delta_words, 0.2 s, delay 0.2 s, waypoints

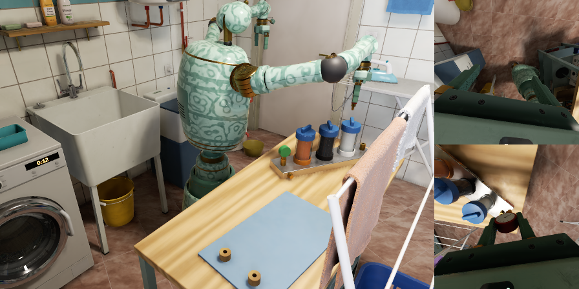R 579 458 1251, -5 99 -13, 35 14 93, 42. L 265 371 1969, 0 100 0, 36 0 -93, 110. Base. Camera 1539, 0 47 88, 100 1 0

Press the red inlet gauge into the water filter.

R right 10 down 20 near 30 cw 18 close 8 L down 1 tipaway 0 B500500500
